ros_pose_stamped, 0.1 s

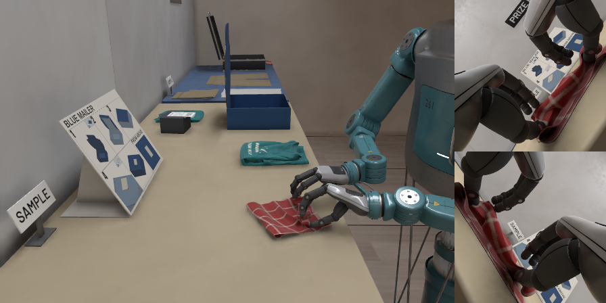R 474 -43 32, 76 -12 -64, 64 31 70, 18, tips 15 30 125, 21 63 126, 4 64 125. L 481 69 32, 76 -11 -65, -57 36 -73, 22, tips 14 -26 124, 21 -63 125, 4 -63 126. Base. Camera 750 882 503, -8 -94 -34, -100 9 -2
right_pose: {position: {x: 0.4738, y: -0.0428, z: 0.0320}, orientation: {x: 0.551, y: 0.720, z: 0.203, w: 0.370}}
right_gripper: {position: 0.0184}
right_thumb: {thumb_x: 0.0151, thumb_y: 0.0300, thumb_z: 0.1247}
right_index: {index_x: 0.0213, index_y: 0.0631, index_z: 0.1257}
right_middle: {middle_x: 0.0038, middle_y: 0.0637, middle_z: 0.1254}
left_pose: {position: {x: 0.4815, y: 0.0686, z: 0.0321}, orientation: {x: -0.491, y: 0.762, z: -0.276, w: 0.318}}
left_gripper: {position: 0.0218}
left_thumb: {thumb_x: 0.0138, thumb_y: -0.0259, thumb_z: 0.1244}
left_index: {index_x: 0.0212, index_y: -0.0626, index_z: 0.1253}
left_middle: {middle_x: 0.0041, middle_y: -0.0628, middle_z: 0.1256}
base: {forward: 0.0000, left: 0.0000, turn_left: 0.000}

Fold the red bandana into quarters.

right_pose: {position: {x: 0.4690, y: -0.0413, z: 0.0330}, orientation: {x: 0.551, y: 0.720, z: 0.203, w: 0.370}}
right_gripper: {position: 0.0236}
right_thumb: {thumb_x: 0.0151, thumb_y: 0.0260, thumb_z: 0.1247}
right_index: {index_x: 0.0213, index_y: 0.0671, index_z: 0.1257}
right_middle: {middle_x: 0.0038, middle_y: 0.0676, middle_z: 0.1254}
left_pose: {position: {x: 0.4765, y: 0.0687, z: 0.0331}, orientation: {x: -0.491, y: 0.762, z: -0.276, w: 0.318}}
left_gripper: {position: 0.0303}
left_thumb: {thumb_x: 0.0145, thumb_y: -0.0215, thumb_z: 0.1244}
left_index: {index_x: 0.0212, index_y: -0.0676, index_z: 0.1253}
left_middle: {middle_x: 0.0041, middle_y: -0.0678, middle_z: 0.1256}
base: {forward: 0.0001, left: 0.0000, turn_left: 0.000}
